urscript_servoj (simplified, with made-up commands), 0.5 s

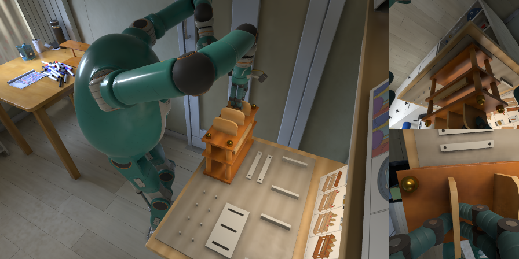R joints 115 57 -89 103 -68 88 5, 424 -132 227, -2 -7 -100, -47 -88 8, 0, tips 0 -8 145, 12 8 147, -12 9 146. L joints 97 67 -61 132 -77 64 101, 328 34 250, 12 -48 -87, 98 20 3, 126, tips 0 75 145, 12 -74 146, -12 -74 147. Torso joints 484. Base. Camera 323 -867 753, -6 75 -66, 100 4 -5
right: servoj([2.0099, 0.9966, -1.5486, 1.7923, -1.1789, 1.5359, 0.0811])
right: rq_move(255)
right: set_thumb([0.000, -0.008, 0.145])
right: set_index([0.012, 0.008, 0.147])
right: set_middle([-0.012, 0.009, 0.146])
left: servoj([1.6944, 1.1678, -1.0723, 2.3113, -1.3388, 1.1254, 1.7617])
left: rq_move(0)
left: set_thumb([0.000, 0.075, 0.145])
left: set_index([0.012, -0.074, 0.146])
left: set_middle([-0.012, -0.074, 0.147])
set_torso([0.484])
set_base([0.000, 0.000, 0.0000])

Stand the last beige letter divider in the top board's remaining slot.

right: servoj([2.0088, 0.9967, -1.5492, 1.7937, -1.1811, 1.5343, 0.0822])
right: rq_move(242)
right: set_thumb([0.000, -0.012, 0.146])
right: set_index([0.012, 0.013, 0.147])
right: set_middle([-0.012, 0.013, 0.147])
left: set_thumb([0.000, 0.076, 0.145])
left: set_index([0.012, -0.073, 0.147])
set_base([0.000, 0.000, -0.0002])
